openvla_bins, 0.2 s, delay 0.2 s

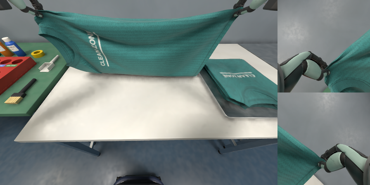R 311 -254 296, 0 3 100, 0 -100 3, 0, tips 15 36 103, 19 46 106, 5 44 104. L -310 -250 292, -1 3 100, 0 100 -3, 1, tips 15 -33 104, 19 -47 105, 5 -46 105. Base. Head 0 30. Camera 376, 0 -63 -77

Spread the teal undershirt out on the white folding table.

128 129 129 128 128 128 0 128 128 128 128 128 128 128 128 128 128 129 129 128 128 128 0 128 128 128 128 128 128 128 128 128 128 128 128 128 128
